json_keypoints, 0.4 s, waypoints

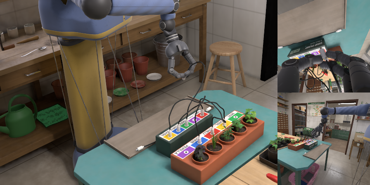R 730 -270 1007, 46 -21 -86, 58 80 12, 0, tips 0 -13 159, 15 14 163, -15 0 157. Base. Camera 1500 -1843 1878, -49 73 -47, 85 52 -7
{"arm": {"points": [674.4, -244.7, 1110.8, 723.8, -277.9, 1006.2, 735.5, -261.8, 1008.5], "thumb": [0.0, -13.2, 158.8], "index": [15.2, 13.7, 163.3], "middle": [-15.2, 0.2, 156.7]}, "base": [0.0, 0.0, 0.000]}

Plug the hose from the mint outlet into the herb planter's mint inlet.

{"arm": {"points": [763.3, -222.8, 1148.4, 815.4, -266.2, 1048.9, 829.6, -252.4, 1052.3], "thumb": [0.0, -3.7, 153.2], "index": [15.2, -1.6, 155.8], "middle": [-15.2, -0.2, 156.6]}}
